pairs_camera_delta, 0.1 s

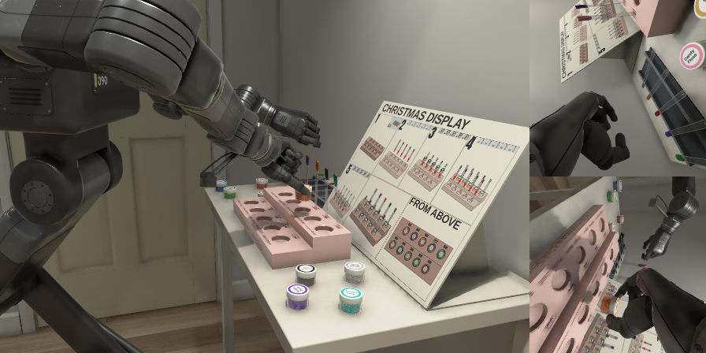R 74 21 894, 76 60 25, -11 -26 96, 17, tips 15 25 124, 16 68 125, 6 45 63, -10 43 56, -22 42 51. L 134 -87 1219, 71 40 58, -55 -21 81, 12, tips 18 -28 107, 18 -66 107, 7 -43 74, -10 -40 66, -22 -39 59. Base. Camera 367, 0 -96 -26

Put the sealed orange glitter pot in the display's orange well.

R: position x=+1 y=+7 z=+30 rotation rx=+0.2 ry=-0.1 rz=-0.1 grip=-15 thumb thumb_x=+1 thumb_y=+13 thumb_z=-3 index index_x=+2 index_y=-12 index_z=-3 middle middle_x=+0 middle_y=+0 middle_z=+0 ring ring_x=+0 ring_y=+0 ring_z=+0 little little_x=+0 little_y=+0 little_z=+0 | L: position x=+0 y=+0 z=+0 grip=+1 thumb thumb_x=+0 thumb_y=+0 thumb_z=+0 index index_x=+0 index_y=+0 index_z=+0 middle middle_x=+0 middle_y=+0 middle_z=+0 ring ring_x=+0 ring_y=+0 ring_z=+0 little little_x=+0 little_y=+0 little_z=+0 | base forward=+0 left=+0 turn_left=+0.0
